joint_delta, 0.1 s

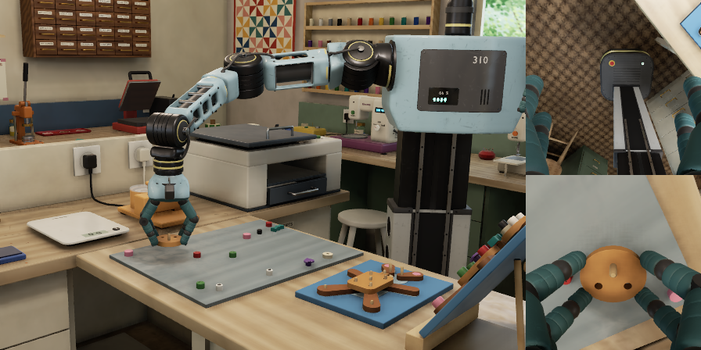R joints 42 85 -61 65 -86 71 -124, 372 -643 65, 0 -1 -100, 21 -98 1, 43, tips 19 -30 131, 19 29 131, -19 27 130, -19 -27 130. L joints 110 39 -83 110 -69 103 -16, 396 112 349, 0 0 -100, 0 -100 0, 112, tips 19 66 131, 19 -66 131, -19 -66 131, -19 66 131. Torso joints 803. Base. Camera 1587 -415 455, -98 -3 -21, -3 100 2

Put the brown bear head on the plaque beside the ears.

R496554504701477499751485t500507498i500490498m500491498r500509498 L500499500499499500499500
